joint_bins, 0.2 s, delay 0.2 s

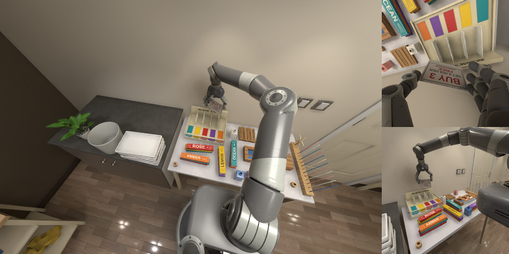R joints 14 62 60 69 -90 90 -51, 754 153 296, 14 -13 -98, 34 94 -7, 109, tips 0 -70 176, 30 62 178, 0 62 178, -30 66 178. Torso joints 889. Base. Camera 12 173 950, 59 14 -79, 22 -97 0

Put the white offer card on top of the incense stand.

120 138 129 108 128 126 83 157 128 128 128 128 128 128 128 128 128 128 128 128 128 128 128 128
